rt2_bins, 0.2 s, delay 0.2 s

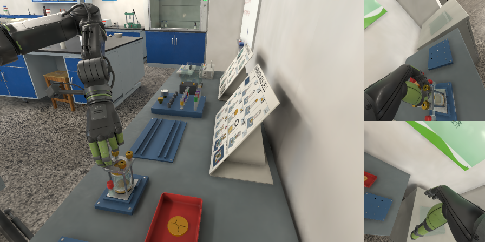R 502 -148 423, 0 0 -100, 100 0 0, 96, tips 15 -12 123, 21 106 124, 4 106 125, -13 107 122, -28 104 102. L 443 234 132, 13 1 -99, -66 75 -8, 11, tips 16 -33 124, 23 -60 125, 6 -58 125, -10 -42 56, -22 -42 51. Base. Camera 787 -55 467, -38 79 -48, 90 44 1

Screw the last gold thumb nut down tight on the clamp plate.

0 128 128 128 128 128 128 0 128 128 128 128 128 128 128 128 128 128 128 128 128 128 128 128 128 128 126 128 86 255 128 128 128 128 128 128 128 128 128 128 128 128 128 128 128 128 128 128
